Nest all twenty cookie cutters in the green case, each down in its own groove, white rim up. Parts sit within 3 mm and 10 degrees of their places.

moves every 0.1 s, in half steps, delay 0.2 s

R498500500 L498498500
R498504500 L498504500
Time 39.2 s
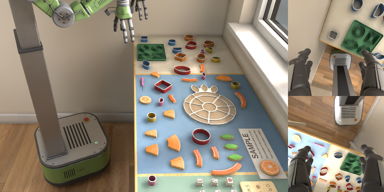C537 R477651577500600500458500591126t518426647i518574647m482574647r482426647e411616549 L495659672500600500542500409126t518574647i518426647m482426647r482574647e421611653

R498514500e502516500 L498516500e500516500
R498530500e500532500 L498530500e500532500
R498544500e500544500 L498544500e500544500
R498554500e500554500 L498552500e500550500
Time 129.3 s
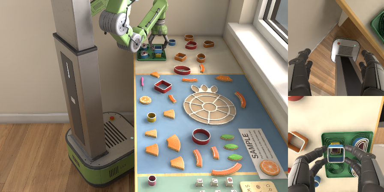C537 R525694625499600500400500497042t518471646i518529646m482529646r482471646e485655564 L457692664500600500570500428126t518574647i518426647m482426647r482574647e396652623

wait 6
R500500502
hold
hold
Re494478490
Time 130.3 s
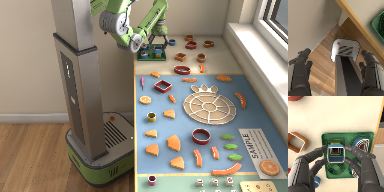C537 R525694625500600500400500497042t518471646i518529646m482529646r482471646e485655565 L457692664500600500570500428126t518574647i518426647m482426647r482574647e396652623

Re494478490
Re494476490
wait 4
R501500496500498500500
R503504495
R503508497500498500500e497500495
R500514500e497500495
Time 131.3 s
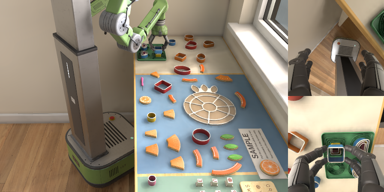C537 R526694625500600500400500496042t518471646i518529646m482529646r482471646e485656564 L457692664500600500570500428126t518574647i518426647m482426647r482574647e396652623

R498522500e497506495
R498526498
R500520498
R500514500
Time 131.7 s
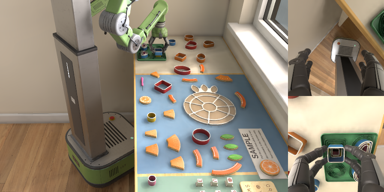C537 R525699624499600500400499496042t518471646i518529646m482529646r482471646e484657564 L457693664500600500570500428126t518574647i518426647m482426647r482574647e396652623

R500510500
R500506500
hold
R500500500
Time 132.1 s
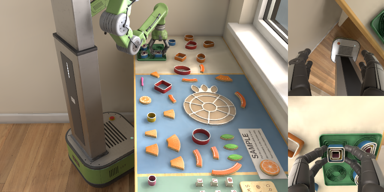C537 R526701625499600500400499496042t518471646i518529646m482529646r482471646e484658563 L457692664500600500570500428126t518574647i518426647m482426647r482574647e396652623

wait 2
R500502498t500501500i500499500m500499500r500501500
R498504498t500499500i500499500m500499500r500501500
Ri500501500m500501500r500499500
Rt500498500i500502500m500502500r500498500
R500498500t500498500i500503500m500503500r500497500
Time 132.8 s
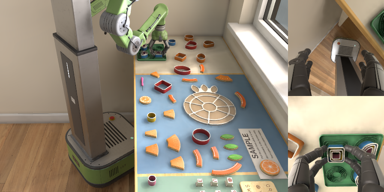C537 R526702624500600500400500496043t518470646i518529647m482530647r482470647e484658563 L457692664500600500570500428126t518574647i518426647m482426647r482574647e396652623

R500494500t500497500i500503500m500503500r500497500
R500482500t500492500i500509500m500508500r500492500
R502470500t500490500i500511500m500510500r500490500
R513470499t500492500
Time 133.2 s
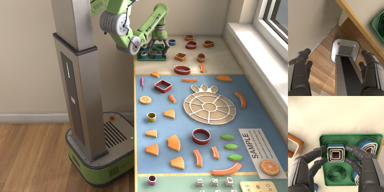C537 R526700624500600500400500496052t518466646i518534647m482534647r482466647e484658563 L457692664500600500570500428126t518574647i518426647m482426647r482574647e396652623

R529480498500504500500m500505500
R551488499500506500500
R575490503500508498500t500499500
R598494502500508498500
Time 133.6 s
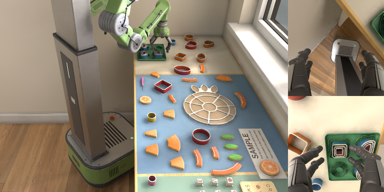C537 R532695624499600500400499498068t518458646i518542647m482542647r482458647e486655567 L457692664500600500570500428126t518574647i518426647m482426647r482574647e396652623

R613496499500508500500
R627498492500508500500
R634498488498510498500
R630498480499510496500
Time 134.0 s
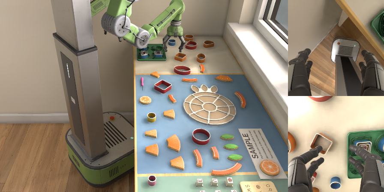C537 R555695624499600500400499504069t518458646i518542647m482542647r482458647e499653576 L457692664500600500570500428126t518574647i518426647m482426647r482574647e396652623

R618500476501508496500
R602504476501508496500
R585508478500508498500
R559512485500506498500
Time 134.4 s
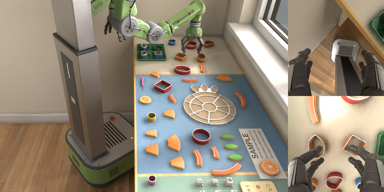C537 R580695620499600500401499510069t518458646i518542647m482542647r482458647e516650582 L457692664500600500570500428126t518574647i518426647m482426647r482574647e396652623

R537514490501504496500
R518512494
R507506497500502498500
hold
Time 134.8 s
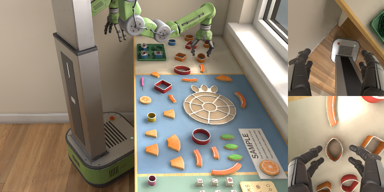C537 R589698618500600500401500513069t518458646i518542647m482542647r482458647e522649583 L457693664500600500570500428126t518574647i518426647m482426647r482574647e395652623

R498500500
hold
hold
hold
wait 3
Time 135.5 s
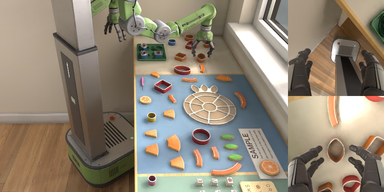C537 R590698618500600500401500514069t518458646i518542647m482542647r482458647e522649583 L457692664500600500570500428126t518574647i518426647m482426647r482574647e395652623

R498498500
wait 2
R498512500t500506500i500494500m500494500r500506500
R498526500t500511500i500489500m500489500r500511500
R498524500t500512500i500488500m500488500r500512500
R498512500t500501500i500498500m500498500r500502500
R498502500500500500500t500503499i500495499m500495499r500505499
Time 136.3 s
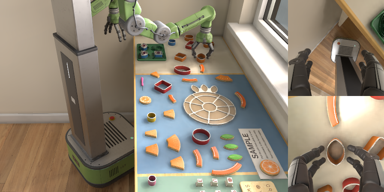C537 R590702618500600500401500514051t518467647i518534647m482533647r482467647e522651583 L457693664500600500570500428126t518574647i518426647m482426647r482574647e395652623

Rt500502500i500498500m500497500r500503500
Rt500504500i500495500m500495500r500505500
Rt500500501i500499500m500499500r500501500
Rt500501499i500496499m500496499r500504499
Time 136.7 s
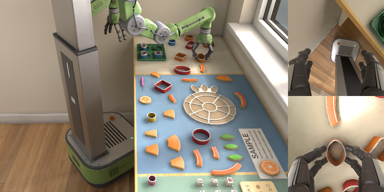C537 R590703618500600500401500514045t518470647i518530647m482530647r482470647e522651583 L457692664500600500570500428126t518574647i518426647m482426647r482574647e395652623

Rt500502499i500497499
R498496498
R498490498t500501500
R498476500
R496464501
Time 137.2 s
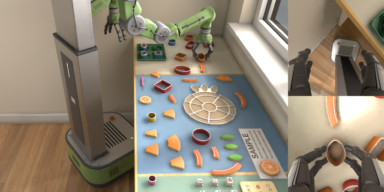C537 R590702618500600500401500514044t518470646i518529646m482529646r482471646e522651583 L457693664500600500570500428126t518574647i518426647m482426647r482574647e395652623

R487460503
R476466507500498500500
R456476514500496500500
R435484522500496502500
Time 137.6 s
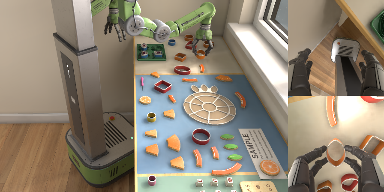C537 R587695619500600500401500514044t518470646i518529646m482529646r482471646e521649583 L457693664500600500570500428126t518574647i518426647m482426647r482574647e395652623

R415490530500496502500
R404494535500496500500
R391498537500494500500
R384498539500494502500
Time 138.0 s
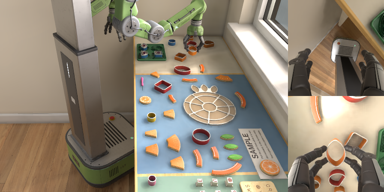C537 R571693624501600500401501511044t518470646i518529646m482529646r482471646e510651582 L457693664500600500570500428126t518574647i518426647m482426647r482574647e395652623

R382500541500496502500
R381500543500496502500e446502484
R382500541500494502500e453494481 Le498500500
R384500541e460498485
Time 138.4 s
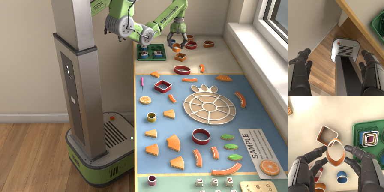C537 R547692633501600500400501507044t518470646i518529646m482529646r482471646e497653578 L457693664500600500570500428126t518574647i518426647m482426647r482574647e395651623

R388502540502496502500
R395502537502494502500
R405500531
R416500528500496502500
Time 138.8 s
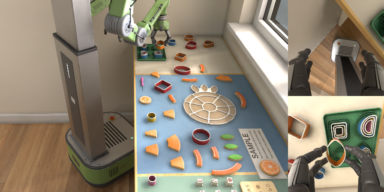C537 R524692641501600500400501503044t518470646i518529646m482529646r482471646e490653576 L457692664500600500570500428126t518574647i518426647m482426647r482574647e396652623

R431500525500496502500
R444500522502494502500
R458500515502494502500
R469500509
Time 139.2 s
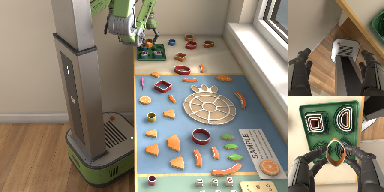C537 R508692646501600500400501500044t518470646i518529646m482529646r482471646e488654577 L457693664500600500570500428126t518574647i518426647m482426647r482574647e396652623

R480502506500496502500
R487504503
R491506502
R496504501
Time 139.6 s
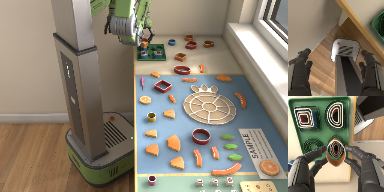C537 R503693648500600499400500497044t518470646i518529646m482529646r482471646e487654577 L457693664500600500570500428126t518574647i518426647m482426647r482574647e396652623

hold
hold
R500500498
hold
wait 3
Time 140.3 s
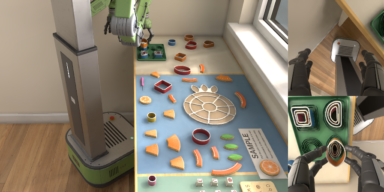C537 R503694648500600499400500497044t518470646i518529646m482529646r482471646e487655577 L457693664500600500570500428126t518574647i518426647m482426647r482574647e396652623

hold
R500500498
R502500498
Re497488493
Re497488493
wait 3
